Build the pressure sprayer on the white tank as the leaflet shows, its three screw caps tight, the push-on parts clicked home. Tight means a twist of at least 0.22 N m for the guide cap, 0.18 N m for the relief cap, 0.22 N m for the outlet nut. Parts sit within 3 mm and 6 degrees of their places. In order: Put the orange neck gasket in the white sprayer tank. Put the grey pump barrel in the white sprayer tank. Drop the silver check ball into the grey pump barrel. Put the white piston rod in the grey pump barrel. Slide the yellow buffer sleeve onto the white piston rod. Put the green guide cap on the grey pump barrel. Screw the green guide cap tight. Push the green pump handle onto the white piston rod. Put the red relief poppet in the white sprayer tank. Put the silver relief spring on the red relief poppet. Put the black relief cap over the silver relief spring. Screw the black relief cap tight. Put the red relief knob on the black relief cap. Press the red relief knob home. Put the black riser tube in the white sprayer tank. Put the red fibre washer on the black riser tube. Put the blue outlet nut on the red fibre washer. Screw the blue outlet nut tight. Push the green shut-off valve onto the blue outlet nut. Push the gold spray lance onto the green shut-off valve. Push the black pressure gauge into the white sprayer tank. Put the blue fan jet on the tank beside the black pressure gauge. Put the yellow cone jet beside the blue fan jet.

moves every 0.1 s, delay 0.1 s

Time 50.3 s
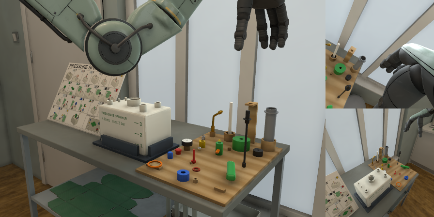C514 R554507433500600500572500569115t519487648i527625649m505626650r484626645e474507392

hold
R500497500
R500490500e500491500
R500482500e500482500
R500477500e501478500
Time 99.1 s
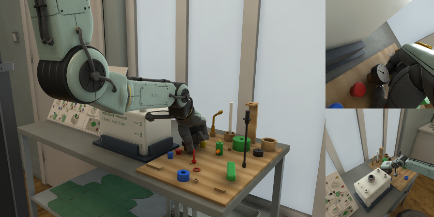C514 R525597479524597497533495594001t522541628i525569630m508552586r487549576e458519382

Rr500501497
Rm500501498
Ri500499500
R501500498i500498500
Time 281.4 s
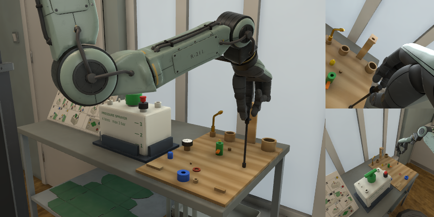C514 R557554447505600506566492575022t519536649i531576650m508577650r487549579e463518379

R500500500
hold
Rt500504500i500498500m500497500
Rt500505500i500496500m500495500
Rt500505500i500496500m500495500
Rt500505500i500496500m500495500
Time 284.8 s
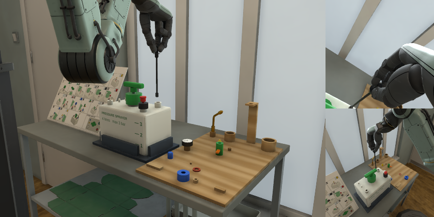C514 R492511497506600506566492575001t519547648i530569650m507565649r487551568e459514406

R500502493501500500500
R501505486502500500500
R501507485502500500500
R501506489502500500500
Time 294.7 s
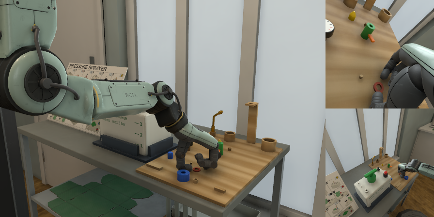C514 R523597443500600500597500523018t522531628i523582630m508553590r487549580e445519364

hold
Ri501496500
Ri501496500
Rt500501500i501496500
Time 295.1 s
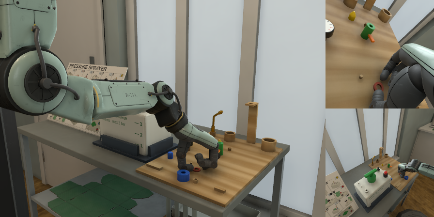C514 R523597443500600500597500523012t522535628i523579630m508553590r487549580e445519364

Rt500502500i500496500
Rt500503500i500496500
Rt500503500i500496500
Rt500503500i501496500
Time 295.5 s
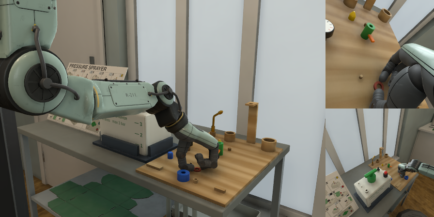C514 R523597443500600500597500523007t522537628i524574630m508553590r487549580e445519364

Rt500500499i500499499m500500499
Rt500502498i500497498m500500496r500500497
hold
Rt501504499i501496499m500500496r500500496
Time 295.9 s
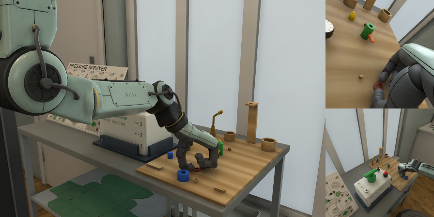C514 R523597443500600500597500523007t522537628i524573630m508553588r487549579e445519364

Rm500500496r500500497
Rm500500496r500500497
Rm500500496r500500497
R500500500m500500496r500500497
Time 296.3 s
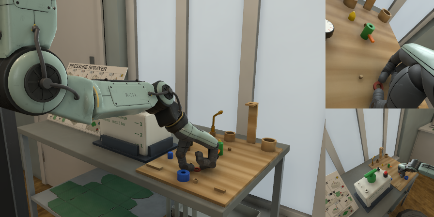C514 R523597443500600500597500523007t523537629i524572631m508553583r487549574e445519364

R500497500r500501497
R500492500
R499485501500499500500
R498479503t500504498m500501499r500501498
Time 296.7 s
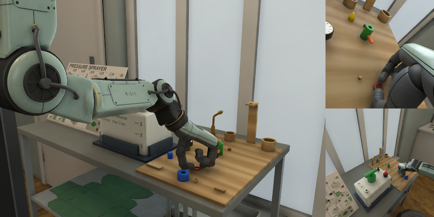C514 R523595443500600500597500523006t523537629i524572631m508553579r487550571e445519364

R496470507500497500500
R494462511500495500500
R493456513500493501500
R492454514499493501500
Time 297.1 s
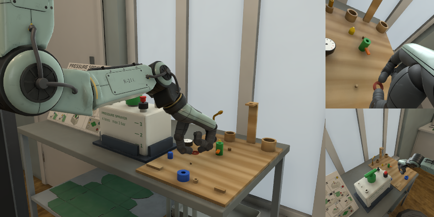C514 R521580446501600500596499529007t522537629i524572631m508554578r487551569e444518362

R492454514499493500500
R492454515500492500500
R491455517500490501500
R490456519500487501500
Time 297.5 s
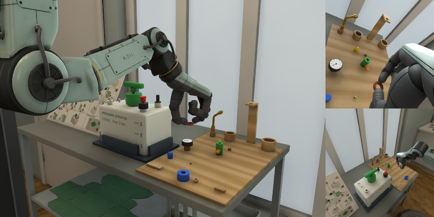C514 R517562452501600500592499538007t522537629i524572631m508554578r487551569e446519364

R488462522500481500500
R487469525500476500500
R486479525500474501500
R487489524500473501500
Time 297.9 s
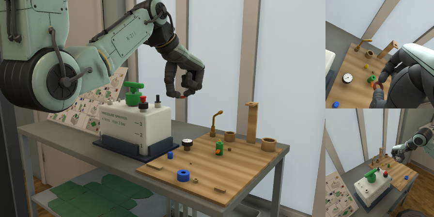C514 R512545461501600500578499562007t522537629i524572631m508554578r487551569e450519370

R488496523500473501500
R488500524501473501500
R486503526501473500500
R484505529500473500500
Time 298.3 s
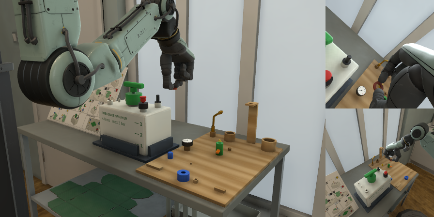C514 R506542472500600500547500588007t522537629i524572631m508554578r487551569e454519376

R482507534500473501500
R480509537501474501500
R482510533501479501500
R486508526501486501500
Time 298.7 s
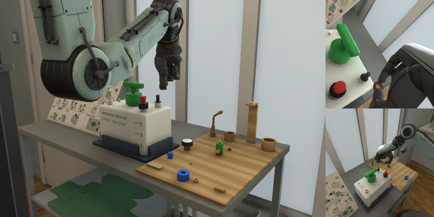C514 R498545486501600500508500600007t522537629i524572631m508554578r487551569e459518386

R492505514501493501500
R497502504
hold
R501500500500500500500
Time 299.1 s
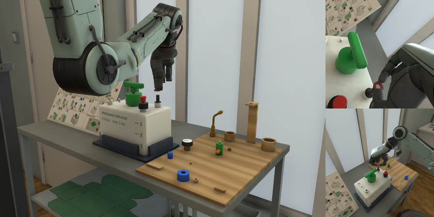C514 R494547493500600500494500600007t522537629i524572631m508554578r487551569e462517391

hold
R500501501
R500506500500500501500
R501510500500500502500
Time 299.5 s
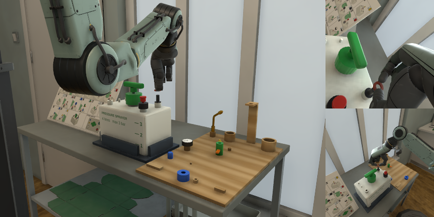C514 R494547493500600500494500600007t522537629i524572631m508554578r487551569e462517392

R501510500
R501509500
R500508500
R500508500
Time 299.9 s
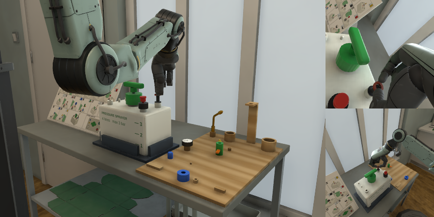C514 R495552493498600500494500600007t522537629i524572631m508554578r487551569e462517391

R500507500
R500507499
R500508499
R500508500
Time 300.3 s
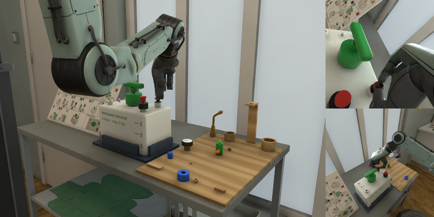C514 R495555493498600500494500600007t522537629i524572631m508554578r487551569e461517390

hold
R499501500
hold
hold
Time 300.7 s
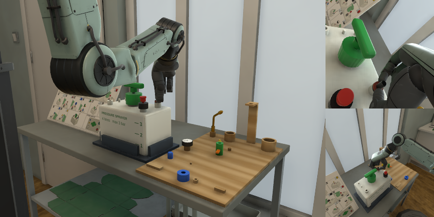C514 R494557493498600500494500600007t522537629i524572631m508554578r487551569e461517390

Rt501503499i500498499
Rt500501500i500499500
Rt500499500i500501500
hold
Rt500499500i500502500
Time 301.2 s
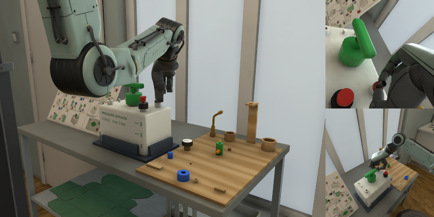C514 R494557493498600500494500600007t522537629i524572630m508554578r487551569e461517390

Rt500498500
Rt500496500i500504500m500500501r500500501
Rt500494500i499508500m500499505r500498505
Rt500496500m500499508r500498507
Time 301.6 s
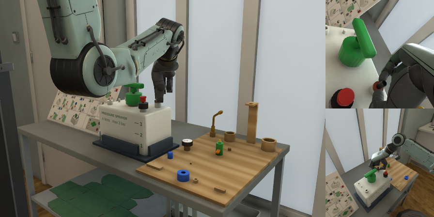C514 R494557493498600500494500600011t522535629i524575631m508554578r487551569e461517390

Ri499504500m500499508r500499507
R500498500m500500506r500500505
R500489500r500500504
R500477500m500500502
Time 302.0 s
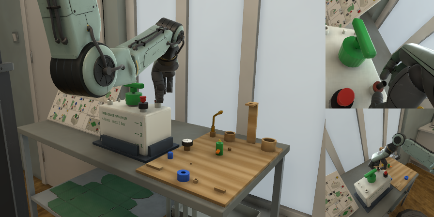C514 R494557493498600500494500600017t522531629i523582631m508552588r487549577e461517390

R500466500
R500459500
R500463500499500501500
R500473500
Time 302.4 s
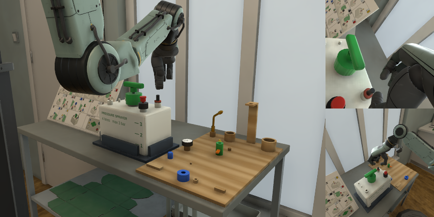C514 R494543493499600501494499600017t522531629i523582631m508552589r487549580e463517393

R501485500
hold
R500500500500500500500
hold
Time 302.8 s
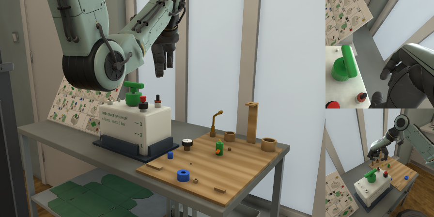C514 R494536493498600500494500600017t522531629i523582631m508552589r487549580e464516396

hold
Rt500498505i499505507m500500505
Rt500486515i500518517m499504525
Rt502470519i501533518m498529549
Rt498465513i504535509m499557550
Rt497473504i506519502m501566531
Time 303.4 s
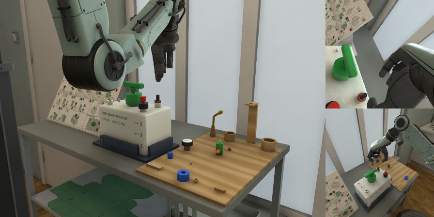C514 R494536493498600500494500600046t523516644i522602648m507558618r487549580e464516396

Ri507509499m502541509
Rt498494499m502521501
Rm501507500
hold
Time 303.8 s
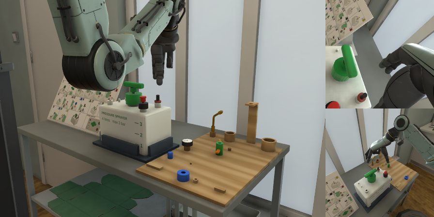C514 R494536493498600500494500600115t520489648i530625649m508622649r487549580e464516396

R501500498t500502501i500497501m500497500
R505502490500500501500t500505501i500493501m500493500
R510504480500500502500t500509501i500490500m500490500
R516506470500500503500t500511500i500490499m500490500
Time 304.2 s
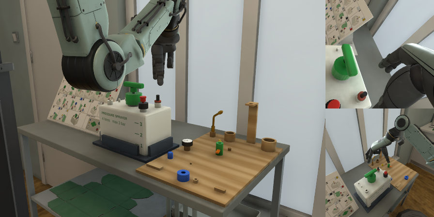C514 R495536491497600500494500600113t519489648i531621650m508622650r487549580e464516395

R519507463500500504500i500491499m500489500
R521508460499500504500t500506499i500491500m500489500
R520508461499500503500t500504499i500490500m500489500
R519512462499500503500t500507500i500489500m500490500
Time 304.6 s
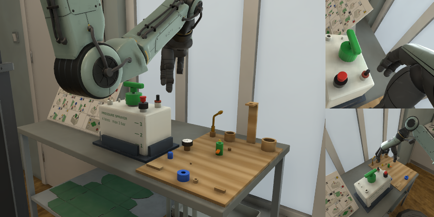C514 R504539474491600500494499600086t519502649i530606650m508606650r487549580e463518385

R517515462499500503500t500510500i500489500m500490500
R515519462499500503500t500511500i500489500m500489500
R512523463499500503500t500511500i500495500m500490500
R509527466499500502500t500510500i500495500m500495500
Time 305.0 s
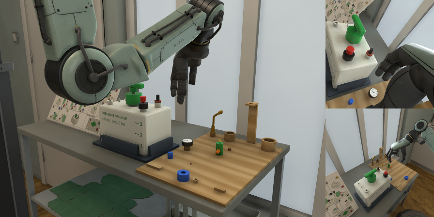C514 R510545459487599500494499600064t519511649i530594650m508594650r487549580e460519380

R506530469499500501500t500510500i500496500m500497500
R503534472499500501500t500501500i500497500m500498500r500500499
R500536473t500499500i501500500m500499500r500499500
R499536475499500500500t500501500i500499500
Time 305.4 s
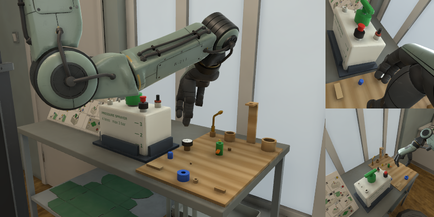C514 R513559445484599500494499600047t519522649i530588650m508588650r487549580e455519375

R498537476i500499500m500499500
R499537476499500500500t501507499i500498500m500497500r500501498
R498536477t500503500i500500501m500501500r500501500
R498530481500500500500t500501500m500501500
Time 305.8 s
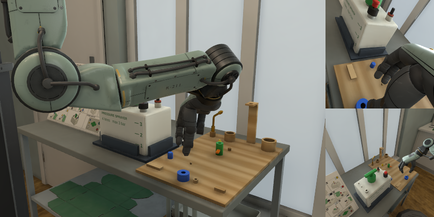C514 R512575434483599499494500600044t519524649i531587650m508587650r487548579e449519372

R499523485r500500501
R500513491499500500500i500500499
hold
hold
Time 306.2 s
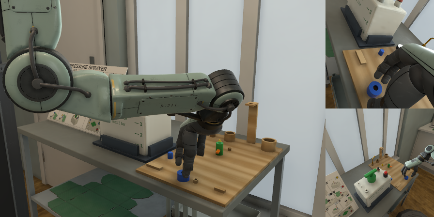C514 R512585427482598499494500600044t519525649i531588650m508588650r487549579e448519372

hold
R499505506
R499511511
R500513508
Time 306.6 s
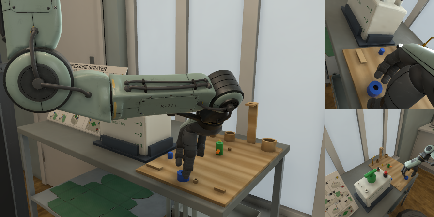C514 R512586428483598499494500600044t519525649i531588650m508588650r487549579e448519372

R500512503
R500507500
R500502500
hold
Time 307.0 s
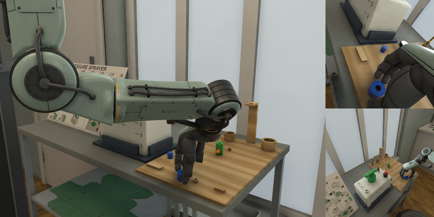C514 R512591431482598499494500600044t519525649i531588650m508588650r487549579e449519372

hold
Rt500504500i500498500m500497500
Rt500505500i500496500m500495500
Rt500505500
Rt500504500i500496500m500495500
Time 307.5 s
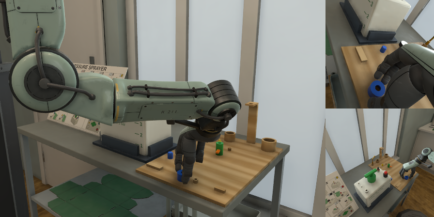C514 R512591431483598499494500600039t520528649i531586650m508585650r487549579e449519372

Rt500504500i500496500m500495500
Rt500504500m500495500
Rt500504500i500496500m500495500
Rt500499500m500501500
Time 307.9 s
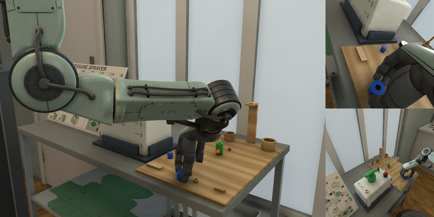C514 R512591431483598499494500600029t520532649i531581650m508580650r487549579e449519372

Ri500496501
Rt500506499i499500500m500497499
Rt501513497i499498499m500494498r500500497
Rt501511498
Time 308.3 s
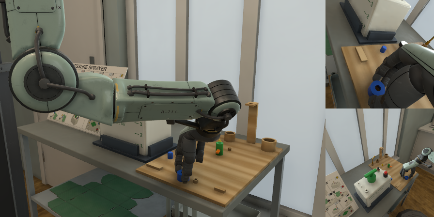C514 R512591431483598499494500600028t520532649i530579650m508579650r487549579e449519372

Rt500511498i500496499m500494499r500500496
Ri500495499m500494498r500500497
Rt500511497m500493498r500500497
Rr500500497
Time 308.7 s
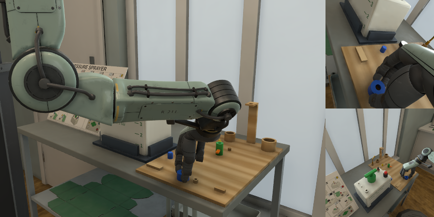C514 R512591431483598499494500600027t520534649i531579650m508579650r487549575e449519372

Rt501512497r500501497
R500496500r500501497
R500488501r500501497
R498479505500498500500i499495498r500501497
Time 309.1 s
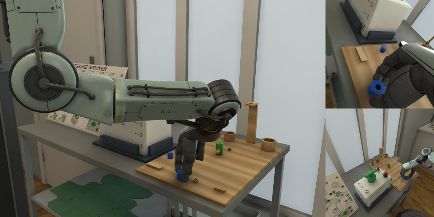C514 R512591431483598499494500600026t520534649i531579650m508579650r487550571e449519372

R496471513500496500500t501513497m499492497
R494465521500495500500i499494498r500501498
R492460527500494500500t501515496m500492497
R492458530500493501500
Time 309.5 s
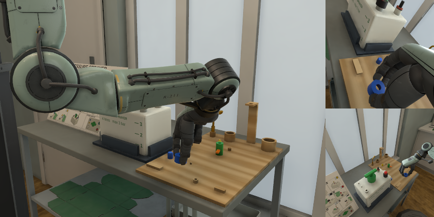C514 R510578436483599498489500599026t520534649i531579649m508578650r487551568e450519372

R492457531500493501500
R491457531501493501500
R491459533501492501500
R490463536500491501500
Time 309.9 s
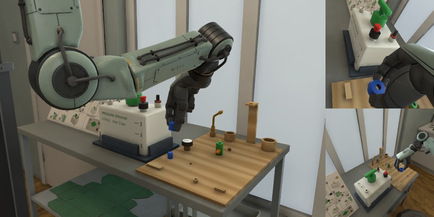C514 R506559449484599496479501598025t520534649i531579649m508578650r487551567e456519376

R488467540500490501500
R487473544501490501500
R487480548501489501500
R486488549501488500500
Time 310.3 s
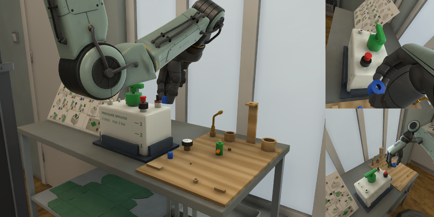C514 R501545467484599493464501593025t520534649i531579649m508578650r487551567e467517388

R486494549501488500500
R488498543501490500500
R491499533501493500500
R494500520501496501500
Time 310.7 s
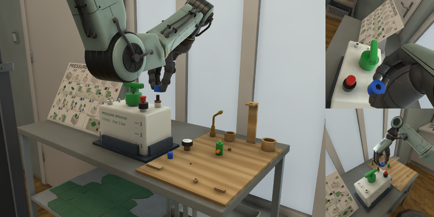C514 R495541489486599490447501585025t520534649i531579649m508578650r487551567e475511406

R498501508501498501500
hold
hold
hold
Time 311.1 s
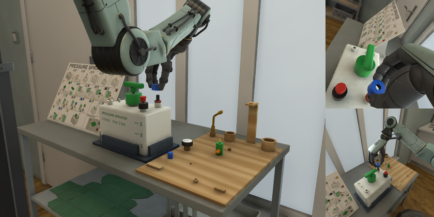C514 R493541493486598490445500583025t520534649i531579649m508578650r487551567e476510408

hold
R501505499501500498500
R502509499502500497500
R501509499502500498500
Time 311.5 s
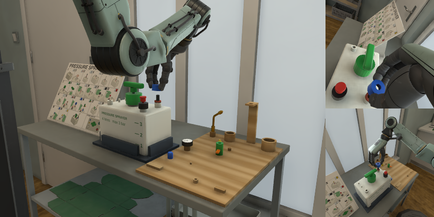C514 R494542493487599491445500583025t520534649i531579649m508578650r487551567e475510407

R501508499
R500507499
R500506500
R500504500
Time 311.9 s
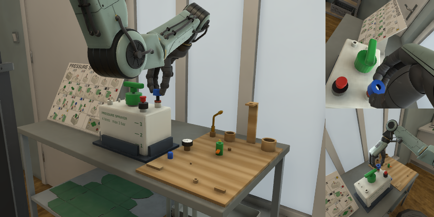C514 R494546492488599493445500583025t520534649i531579649m508578650r487551567e474511406

hold
hold
hold
R500508500
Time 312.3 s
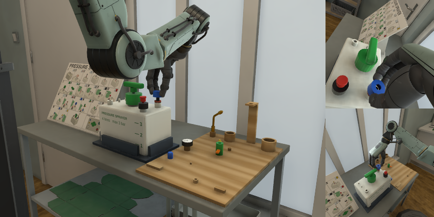C514 R494547492488599493445500583025t520534649i531579649m508578650r487551567e474511406

R500516500
R500516500
R500510500
R500505499
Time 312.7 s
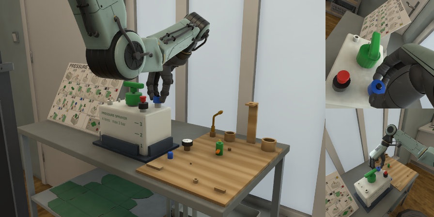C514 R494552493488599493445500583025t520534648i531579649m508578650r487551567e474512405

R500502499
hold
hold
R501500499500513500500
R500500498500526500500
